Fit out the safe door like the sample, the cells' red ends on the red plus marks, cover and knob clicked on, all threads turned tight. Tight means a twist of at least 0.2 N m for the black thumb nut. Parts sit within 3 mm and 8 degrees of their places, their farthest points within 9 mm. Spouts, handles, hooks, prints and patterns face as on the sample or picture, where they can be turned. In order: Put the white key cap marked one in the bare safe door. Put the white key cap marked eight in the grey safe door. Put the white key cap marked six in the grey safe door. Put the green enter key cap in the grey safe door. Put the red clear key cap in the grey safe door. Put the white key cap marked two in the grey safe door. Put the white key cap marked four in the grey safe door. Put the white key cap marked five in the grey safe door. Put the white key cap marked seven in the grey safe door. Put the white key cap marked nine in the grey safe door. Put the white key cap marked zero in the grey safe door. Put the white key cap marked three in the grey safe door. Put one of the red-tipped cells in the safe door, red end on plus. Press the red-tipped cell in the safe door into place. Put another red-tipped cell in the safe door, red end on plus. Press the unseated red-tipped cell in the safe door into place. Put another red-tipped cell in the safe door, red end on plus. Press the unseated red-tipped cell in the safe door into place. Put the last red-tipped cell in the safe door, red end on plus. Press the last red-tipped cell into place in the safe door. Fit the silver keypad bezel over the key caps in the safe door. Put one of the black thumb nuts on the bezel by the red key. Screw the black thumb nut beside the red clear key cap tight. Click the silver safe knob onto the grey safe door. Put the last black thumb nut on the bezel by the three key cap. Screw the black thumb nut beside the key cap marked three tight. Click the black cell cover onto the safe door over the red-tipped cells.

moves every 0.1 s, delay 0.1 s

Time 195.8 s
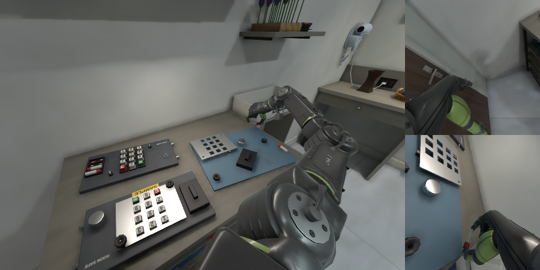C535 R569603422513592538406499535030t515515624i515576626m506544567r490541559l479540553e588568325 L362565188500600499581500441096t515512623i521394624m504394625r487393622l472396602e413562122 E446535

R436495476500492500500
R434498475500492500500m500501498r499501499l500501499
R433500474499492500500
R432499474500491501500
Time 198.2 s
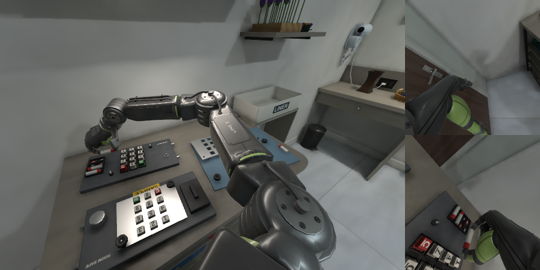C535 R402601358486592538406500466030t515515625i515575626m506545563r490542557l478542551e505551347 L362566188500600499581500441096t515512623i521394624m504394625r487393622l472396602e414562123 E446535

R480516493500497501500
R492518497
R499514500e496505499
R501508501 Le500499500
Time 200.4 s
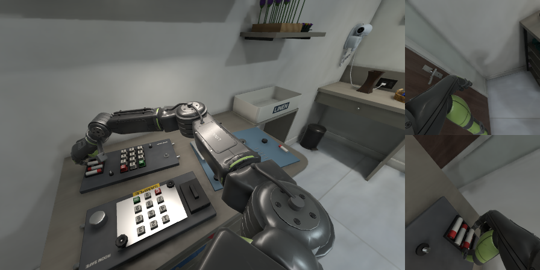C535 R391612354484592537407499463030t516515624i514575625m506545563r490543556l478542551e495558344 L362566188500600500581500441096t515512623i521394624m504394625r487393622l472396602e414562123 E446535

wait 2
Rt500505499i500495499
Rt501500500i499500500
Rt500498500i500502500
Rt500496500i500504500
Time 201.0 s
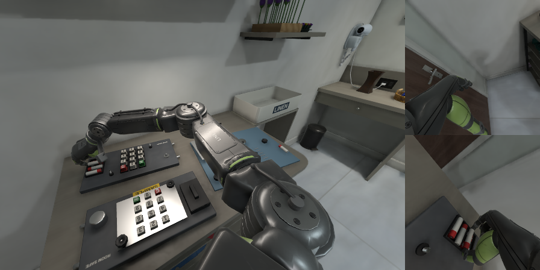C535 R391612354484592537407499463032t516514624i515577625m506545563r490543556l478542551e495558344 L362566188500600500581500441096t515512623i521394624m504394625r487393622l472396602e414562123 E446535

Rt500495500i501507500m500499503r500499502l500499501
Ri500505500m500500506r500497503l500500503
R502499500t499500500m500500506r500499505l500499503
Rt500501500m500500506r500499503l501498506
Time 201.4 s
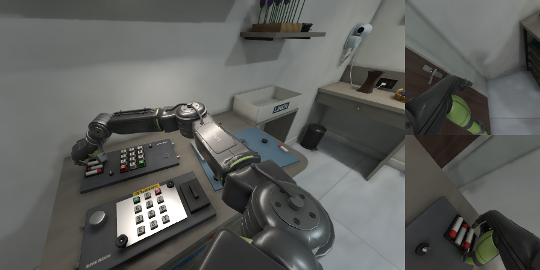C535 R391612354484592537407499463039t515509624i515583625m506544567r490541558l478541553e495558344 L362566188500600500581500441096t515512623i521394624m504394625r487393622l472396602e414562123 E446535

R501496500m500499505r500500502
R501490500m500499504r500500502l500500503
R505487502r500500502l500500502
R513489505m500500501r500500502e512493505
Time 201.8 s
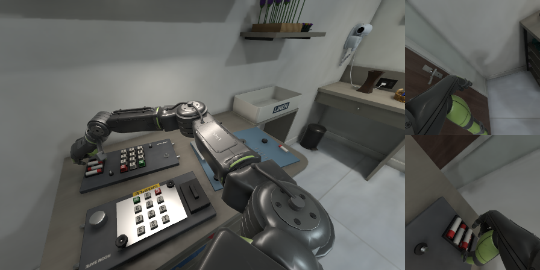C535 R391609354484592537407499463038t515510624i515583625m506543573r490541562l478539558e495557344 L362566188500600500581500441096t515512623i521394624m504394625r487393622l472396602e414562123 E446535

R519494508r500500502l501500501e516494507
R522499509r500500502e519498508
R518504507r500500502e515501506
R509507503
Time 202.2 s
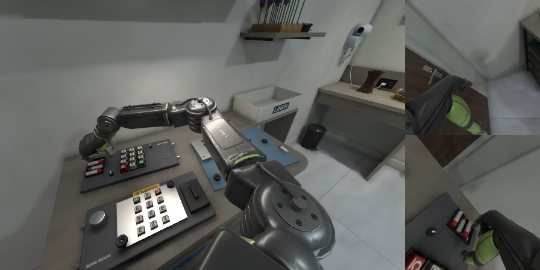C535 R398608357484592537407499463038t515510624i515583625m506543574r490541565l479539559e501555346 L362566188500600500581500441096t515512623i521394624m504394625r487393622l472396602e414563123 E446535

R503508500
R501508499
R501509500
R502509500i502499500
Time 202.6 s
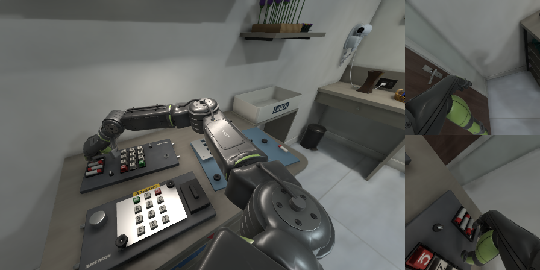C535 R399611358483592537407498463038t515510624i513583625m506543574r490541566l479539559e503556347 L362566188500600500581500441096t515512623i521394624m504394625r487393622l472396602e414563123 E446535

R502508499
Ri503499500
hold
Ri504498501
hold
R502506498i504498501
R502508498i504498501
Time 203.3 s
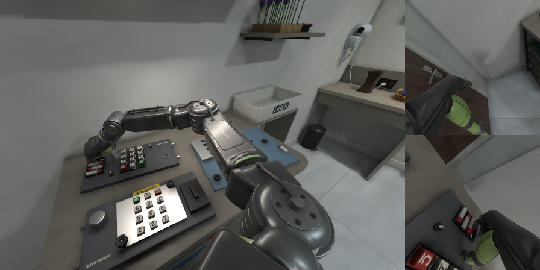C535 R399612358483591537407498463038t516510624i514583625m506543574r490541566l479539559e503557347 L362566188500600500581500441096t515512623i521394624m504394625r487393622l472396602e414563123 E446535

R503509498i504498501
R503509498
Ri505498500
hold
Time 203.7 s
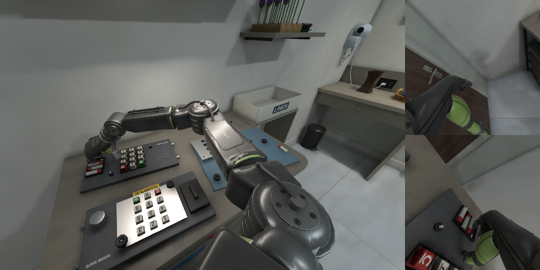C535 R399612359482591537407497463038t516510624i514583625m506543574r490541566l479539559e503558347 L362566188500600500581500441096t515512623i521394624m504394625r487393622l472396602e414563123 E446535

hold
R503503497i505498501
R503497497
R502493497498499496500
R501490497495499496500
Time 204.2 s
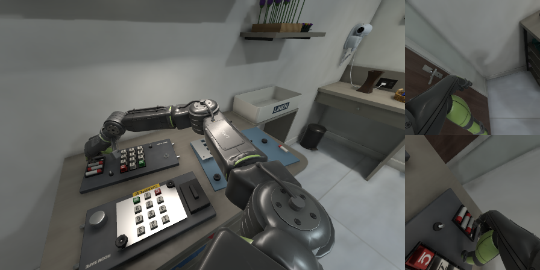C535 R399611359483591537407498464038t515510624i516584625m506543574r490541566l479539559e504557347 L362566188500600500581500441096t515512623i521394624m504394625r487393622l472396602e414563123 E446535

R501490498490499495500i503497500
R500493501487500494500i500499500
R500497503485500494500i497501500
R499500503484500494500i496502499
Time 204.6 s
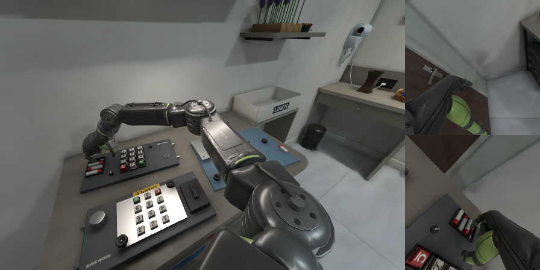C535 R399608358490596525407500463037t515510624i519581626m506543574r490541566l479539559e500558346 L362566188500600500581500441096t515512623i521394624m504394625r487393622l472396602e414563123 E446535

R500501503485500494500
R500502502488500495500i499501500
R501503501492500497500
R502504500496500498500
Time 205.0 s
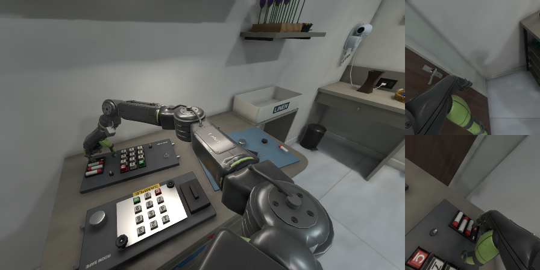C535 R399609358498600503407499463038t515510624i515583625m506543574r490541566l479539559e492561342 L362566188500600499581500441096t515512623i521394624m504394625r487393622l472396602e414563123 E446535

R501504500
R501506501
R502508501500501500500
R502510501
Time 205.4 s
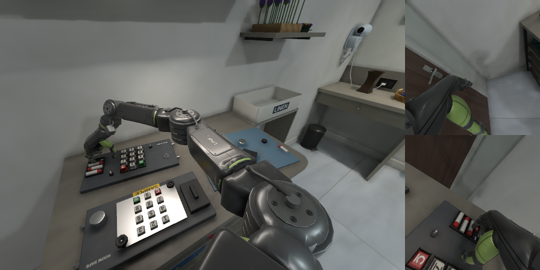C535 R399610358499600499407499463038t515510624i515582625m506543574r490541566l479539559e489562341 L362566188500600500581500441096t515512623i521394624m504394625r487393622l472396602e414563123 E446535

R502510501
hold
R502510502
hold
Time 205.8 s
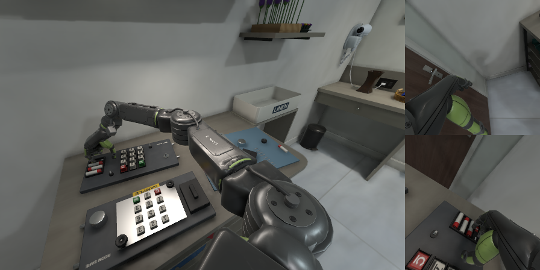C535 R398611358497600499407497464037t515510624i515582625m506543574r490541566l479539559e490563342 L362566188500600500581500441096t515512623i521394624m504394625r487393622l472396602e414563123 E446535

Ri499502500
Rt500499500i499504500
R502507501
R502503502501500497500
R502495502i500505500
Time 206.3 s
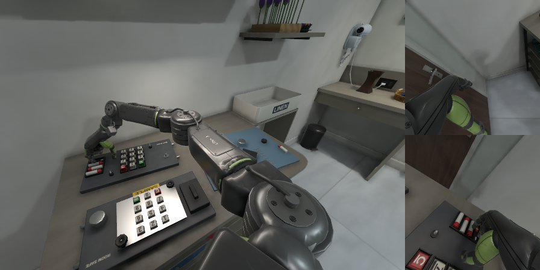C535 R398611358498600499407497464038t515510624i515583625m506543574r490541566l479539559e490563342 L362566188500600500581500441096t515512623i521394624m504394625r487393622l472396602e414563123 E446535

R503486502e501488500 Le499500500
R509480501501502499500i500501500
R520481502501504500500i500498500
R536488505501508501500
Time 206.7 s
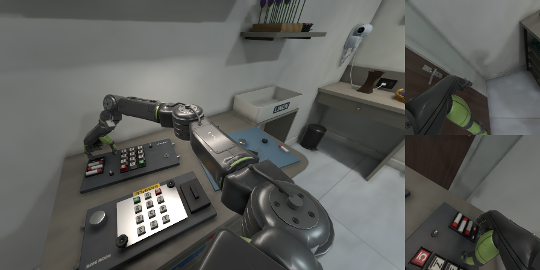C535 R402605358500600500406500465041t515509624i515587625m506543574r490541566l479539559e492559342 L362566188500600499581500441096t515512623i521394624m504394625r487393622l472396602e414562123 E446535

R550495507501511501500
R563498508501514500500e572491518
R571499507502516500500
R574499507502516500500
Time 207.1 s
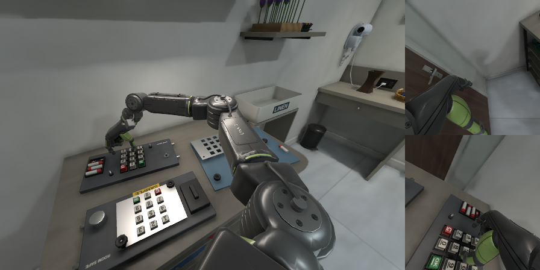C535 R424603361499600502402500483040t515509624i515585625m506543574r490541566l479539559e517555350 L362565188500600500581500441096t515512623i521394624m504394625r487393622l472396602e414563122 E446535

R574499507501516500500
R574499507501517500500
R574499508502517499500
R574499508502516499500
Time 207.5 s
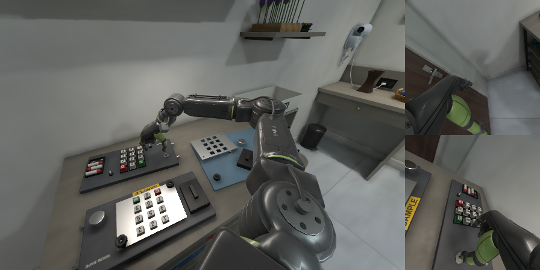C535 R455603365499600506400499508040t515509624i515585625m506543574r490541566l479539559e550556349 L362565188500600500581500441096t515512623i521394624m504394625r487393622l472396602e414563123 E446535

R574499508502516499500
R574499509502517499500
R573499509501517498500e551518459
R573500509501516498500
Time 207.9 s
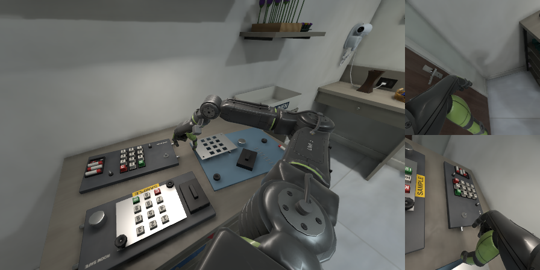C535 R487603369501600509405498532040t515509624i515585625m506543574r490541566l479539559e577562335 L362565188500600500581500441096t515512623i521394624m504394625r487393622l472396602e413563123 E446535

R573500510502516498500
R574500510502517498500
R573499509501517498500e528514454
R572499510501517498500e522514456
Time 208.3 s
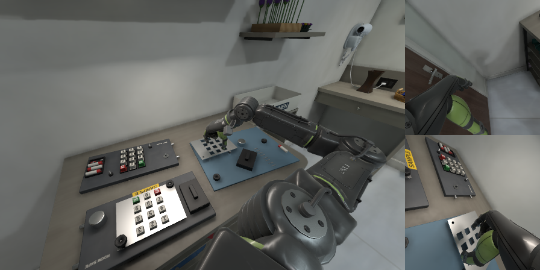C535 R518603373505599511416498555040t515509624i515585625m506543574r490541566l479539559e595569315 L362565188500600500581500441096t515512623i521394624m504394625r487393622l472396602e413563123 E446535

R572499510501517497500e517510460
R572499510502516497500e514505462
R572500510502516497500e510505467
R572500510501517498500e507503473
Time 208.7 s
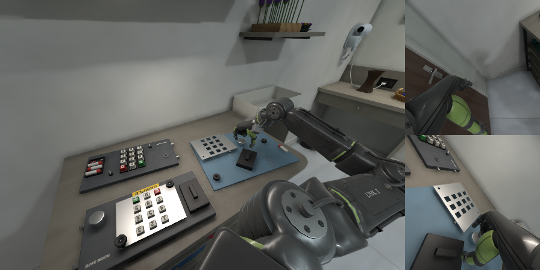C535 R550603377510599511432499574040t515509624i515585625m506543574r490541566l479539559e603574297 L362565188500600500581500441096t515512623i521394624m504394625r487393622l472396602e413563123 E446535

R572500510501517498500e505501478
R570500509501516497500e504500482
R565500509501515497500e502500489
R553504508501513498500
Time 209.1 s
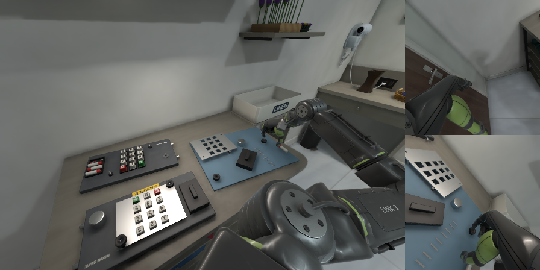C535 R581603381515598509452499588040t515509624i515585625m506543574r490541566l479539559e605575287 L362565188500600500581500441096t515512623i521394624m504394625r487393622l472396602e413563123 E446535

R539509506501510498500
R522515503
R510517502500502499500
R503514501
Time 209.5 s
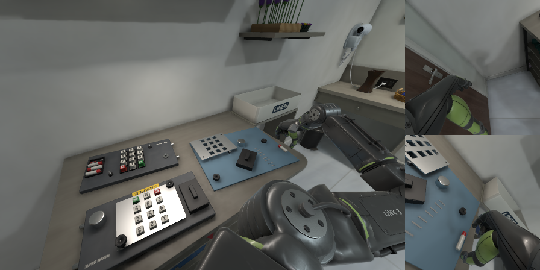C535 R596608382518598508463499593040t515509624i515585625m506543574r490541566l479539559e605576284 L362566188500600500581500441096t515512623i521394624m504394625r487393622l472396602e413563123 E446535

R500508501
hold
hold
hold
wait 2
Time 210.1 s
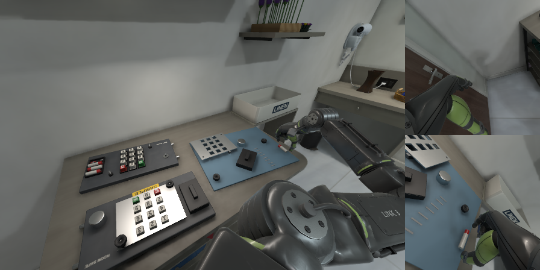C535 R597611383518598508463499593040t515509624i515585625m506543574r490541566l479539559e605577284 L362566188500600500581500441096t515512623i521394624m504394625r487393622l472396602e413563123 E446535

R497500500
hold
R498499501
hold
hold
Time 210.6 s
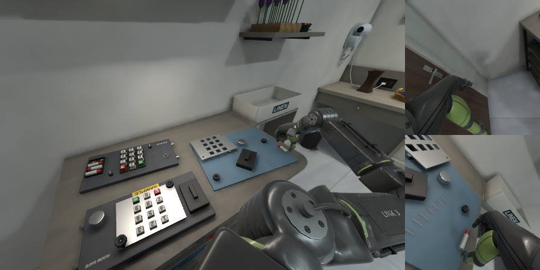C535 R596612383518598508463499593040t515509624i515585625m506543574r490541566l479539559e605577284 L362566188500600500581500441096t515512623i521394624m504394625r487393622l472396602e413563123 E446535

R499503500
R499507500
R500510500
R500510500
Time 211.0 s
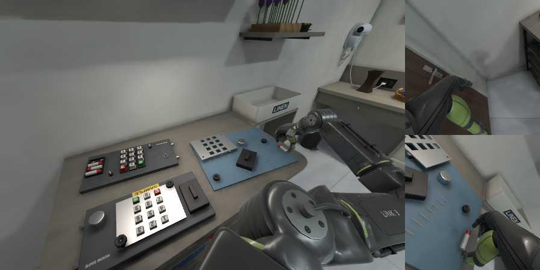C535 R596613383518598508463499593040t515509624i515585625m506543574r490541566l479539559e605578284 L362566188500600500581500441096t515512623i521394624m504394625r487393622l472396602e413563123 E446535

hold
R499501500
hold
hold
Rt499505500i500494500
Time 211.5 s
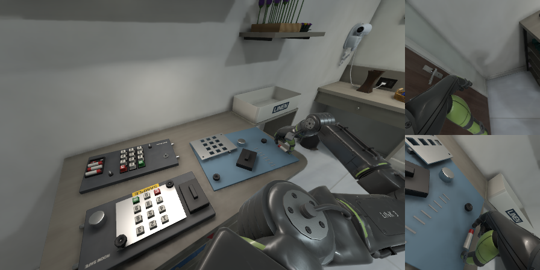C535 R596616383518598508463499593040t515509624i515585625m506543574r490541566l479539559e605579283 L362566188500600500581500441096t515512623i521394624m504394625r487393622l472396602e413563123 E446535

hold
Rt500504500i500494500
Rt500504500i500495500
Ri500495500
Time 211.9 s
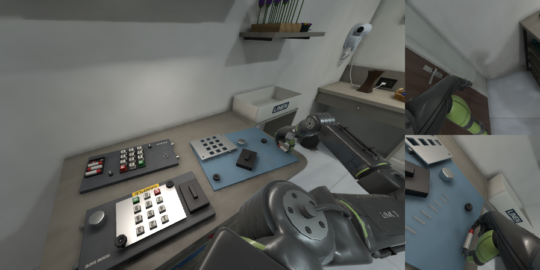C535 R596616383518598508463499593032t515514624i515578625m506543574r490541566l479539559e605579283 L362566188500600500581500441096t515512623i521394624m504394625r487393622l472396602e413563123 E446535

Rt500499500i500499500
Rt501504500i501496500m500500499l500500499
Rt501509499i501492499m500500497r500500497l500500497
R499498501t501510499i501491499l501500497
R499494501t501511499i501490499m500500497r500500497
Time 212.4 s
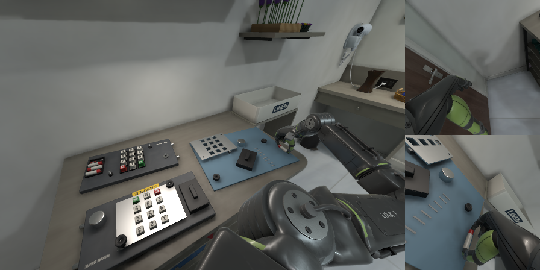C535 R596616383518598508463499593030t515515624i515576625m506543573r490541565l478539558e605579283 L362566188500600500581500441096t515512623i521394624m504394625r487393622l472396602e413563123 E446535

R498487500501499500500i501489499m500500497r500500497l501501498
R495478500m500500497l500500498e501495502
R486473500500497500500m500500497r500500497l500500498e501493505
R472472499499494500500m500500497l500500498e500492509
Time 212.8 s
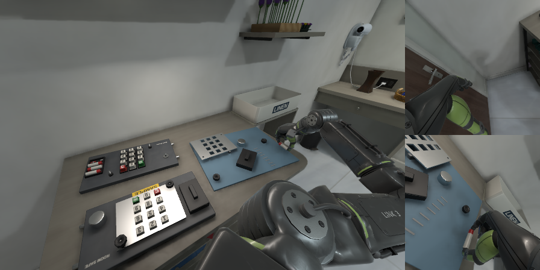C535 R596611383518598509463498593029t515515624i515576626m506543569r490541561l479540555e605577284 L362565188500600500581500441096t515512623i521394624m504394625r487393622l472396602e413563123 E446535

R456477498500491500500m500500497r500501497l500501498
R441485498500488500500
R431493497499486500500m500501498r500501498l500501498
R426498496499484500500e495497523
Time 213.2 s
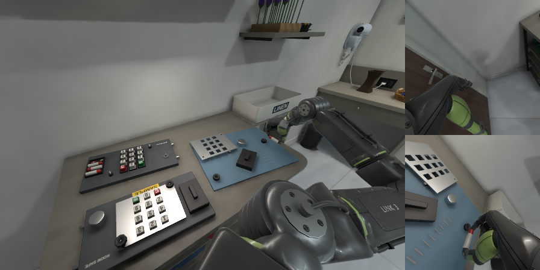C535 R578601382517598511451499587029t515515624i515576626m506543565r490541558l478541553e605574288 L362566188500600500581500441096t515512623i521394624m504394625r487393622l472396602e413563123 E446535

R424499495500484500500e493497527
R424499495500484500500m500501499r500501499l500501499e490496532
R424500494500484500500e487494536
R424500494500484501500e483492540
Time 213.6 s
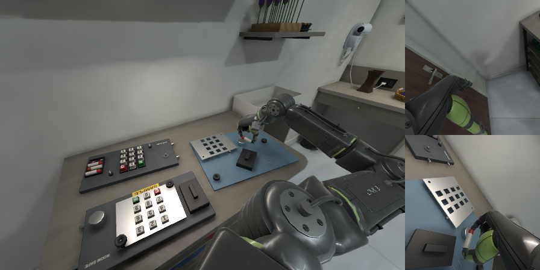C535 R546601380515598514432500573030t515515624i515576626m506545564r490542557l478542551e602572300 L362565188500600500581500441096t515512623i521394624m504394625r487393622l472396602e413563123 E446535

R425500494499484501500e477490544
R426500494499484501500e471488546
R425499493500484501500e466486546
R425500492500484500500
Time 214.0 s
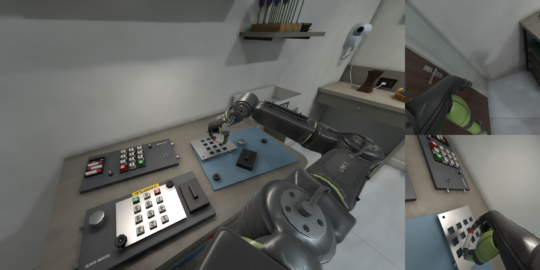C535 R514601377511598517416500555030t515515624i515576626m506545563r490542556l478542551e593568319 L362565188500600500581500441096t515512623i521394624m504394625r487393622l472396602e413563123 E446535

R426500492500484500500
R426499493500484501500
R426500492500484501500
R426499491501483501500
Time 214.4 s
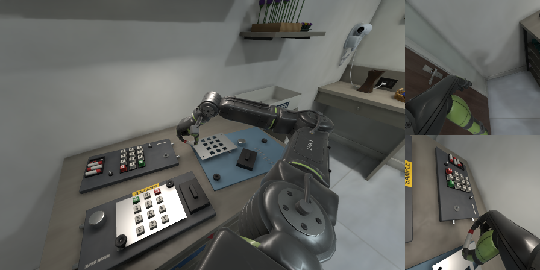C535 R482601374507598519406500534030t515515624i515576626m506545563r490542556l478542551e574561338 L362565188500600500581500441096t515512623i521394624m504394625r487393622l472396602e413562123 E446535

R427499491501483501500e440486525
R427499491500484501500e437486520
R427498491500484500500e433492515
R427499490501484500500e432496509 Le500498498
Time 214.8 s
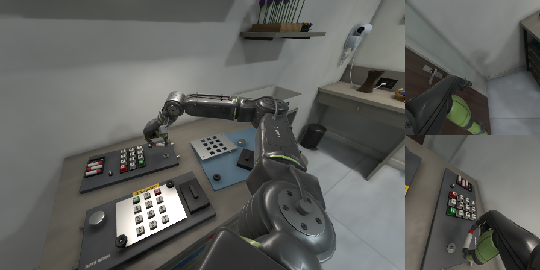C535 R450601370502598520400500509030t515515624i515576626m506545563r490542556l478542551e548555349 L362565188500600499581500441096t515512623i521394624m504394625r487393622l472396602e413563123 E446535

R428499490501484501500e432498502
R429499490501484501500e430500495
R430498490500484501500
R432498490500485501500
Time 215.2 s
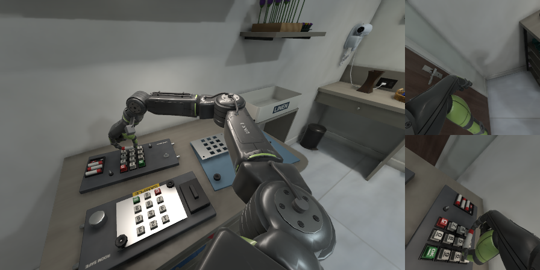C535 R419601365498598520401501485030t515515624i515576626m506545563r490542556l478542551e518554350 L362565188500600499581500441096t515512623i521394624m504394625r487393622l472396602e414562122 E446535

R441501492501487501500
R454507494501490501500
R470512496501493501500
R485517498500496501500
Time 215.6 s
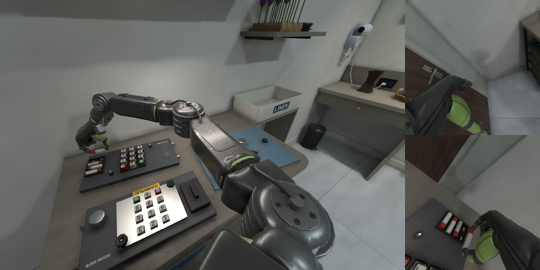C535 R393602361494598519406501467030t515515624i515576626m506545563r490542556l478542551e489557341 L362565188500600499581500441096t515512623i521394624m504394625r487393622l472396602e415561122 E446535

R496517501
R500511502
R501504501
hold
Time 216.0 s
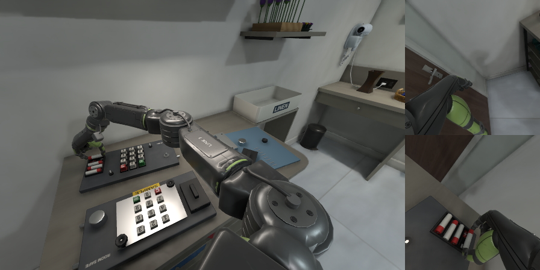C535 R388609360493598518407500463030t515515624i515576626m506545563r490542556l478542551e483562337 L363565188500600500581500441096t515512623i521394624m504394625r487393622l472396602e415561122 E446535

hold
hold
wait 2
R502499500
R503499500
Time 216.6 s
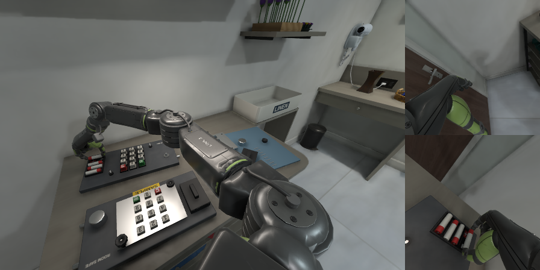C535 R388609360493598518407500463030t515515624i515576626m506545563r490542556l478542551e483562337 L362565188500600500581500441096t515512623i521394624m504394625r487393622l472396602e415561122 E446535

R504499500
hold
hold
hold
